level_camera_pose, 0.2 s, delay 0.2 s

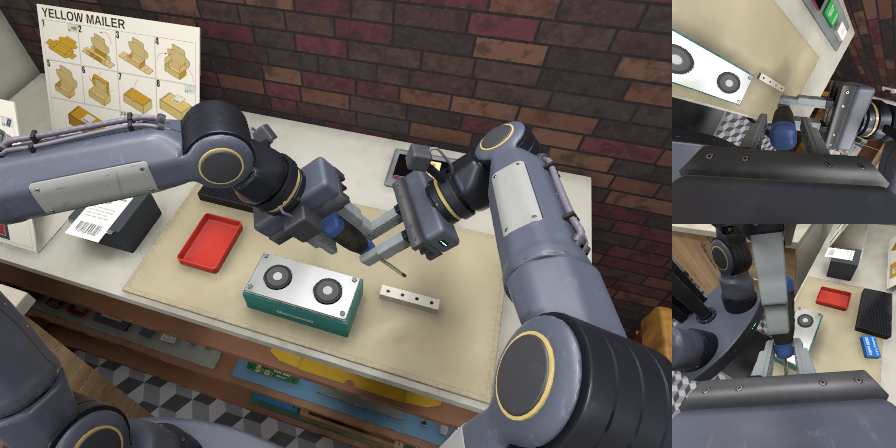R 24 529 370, -77 62 -11, -15 0 99, 26. L -7 490 364, 56 82 8, 81 -57 12, 48. Base. Camera 1542, -3 79 61, 100 4 0
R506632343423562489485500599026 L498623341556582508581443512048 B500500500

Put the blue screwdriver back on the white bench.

R511634343426566489482495598000 L485612341553585507582447520036
